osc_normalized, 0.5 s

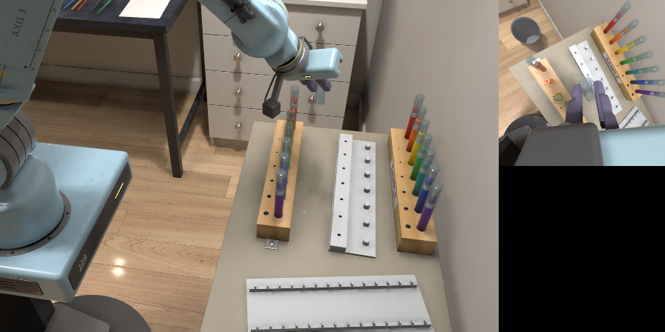R 554 259 213, 48 42 -77, 87 -35 35, 17. Camera 546 -500 684, -11 74 -67, 99 15 1

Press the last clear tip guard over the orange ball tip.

[-0.077, 0.121, -0.047, 0.324, -0.078, -0.470, 0.99]
